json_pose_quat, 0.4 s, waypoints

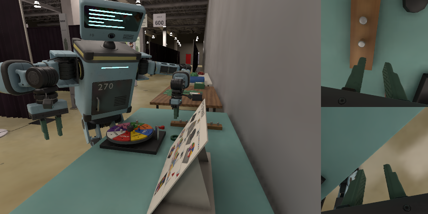R 419 -393 169, 0 0 -100, 13 -99 0, 32. L 366 300 75, 0 0 -100, 52 -86 0, 30. Base. Camera 1121 -466 433, -74 62 -27, 64 77 0
{"right": {"position": [0.419, -0.393, 0.169], "rotation": [0.000, 0.998, 0.064, 0.002], "gripper": 0.032}, "left": {"position": [0.366, 0.300, 0.075], "rotation": [0.001, 0.963, 0.268, -0.002], "gripper": 0.030}, "base": [0.000, 0.000, 0.000]}

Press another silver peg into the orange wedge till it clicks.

{"left": {"position": [0.371, 0.338, 0.069], "rotation": [0.001, 0.961, 0.276, -0.002]}}
